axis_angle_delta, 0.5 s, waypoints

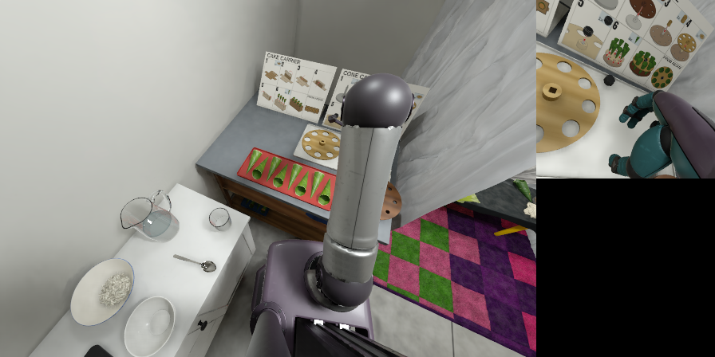R 624 -122 129, 0 -1 -100, 83 -56 1, 46, tips 14 16 124, 24 77 125, 6 77 125, -10 40 66, -22 39 59. Base. Head 8 58. Camera 11 163 760, 52 7 -85, 14 -99 0

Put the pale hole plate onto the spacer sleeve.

position: 12.1 8.4 -6.3; rotation: -0.01 -0.12 0.99 2.2; thumb: 0.0 0.0 0.0; index: 0.0 0.0 0.0; middle: 0.0 0.0 0.0; ring: 0.0 0.0 0.0; little: 0.0 0.0 0.0
base: 0.0 0.0 0.0
